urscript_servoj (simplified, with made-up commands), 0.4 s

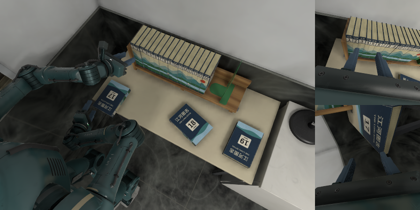R joints 66 -8 -124 101 -6 -89 24, 364 144 847, 84 36 -41, -38 -16 -91, 62. L joints 65 18 -67 101 15 -82 -116, 600 21 1051, 85 -7 -52, -9 -100 0, 41. Torso joints 418. Base. Camera 260 -364 1695, 30 24 -92, 49 -87 -7
right: servoj([1.1487, -0.1394, -2.1692, 1.7591, -0.1001, -1.5498, 0.4220])
right: rq_move(112)
left: servoj([1.1413, 0.3184, -1.1676, 1.7550, 0.2633, -1.4394, -2.0312])
left: rq_move(160)
set_torso([0.418])
set_base([0.000, 0.000, 0.0000])

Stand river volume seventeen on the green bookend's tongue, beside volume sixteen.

right: servoj([1.0171, -0.1356, -2.2320, 1.6367, -0.3295, -1.5639, 0.4644])
set_base([0.000, 0.000, 0.0001])
